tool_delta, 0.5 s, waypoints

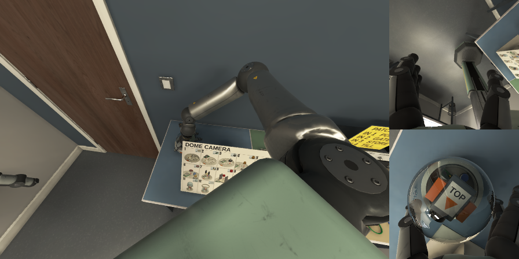R -55 715 449, -11 97 22, 84 -3 54, 126, tips 0 -75 145, 23 102 129, 0 73 147, -23 102 129. L -426 291 48, 0 100 0, 86 0 52, 126, tips 0 76 145, 23 -74 147, 0 -74 147, -23 -74 147. Base. Camera 757, 0 78 62, 100 0 0

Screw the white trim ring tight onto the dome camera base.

R500499506499500500475t500513502i500498502m500480502r500499501 L500501499 B500500500
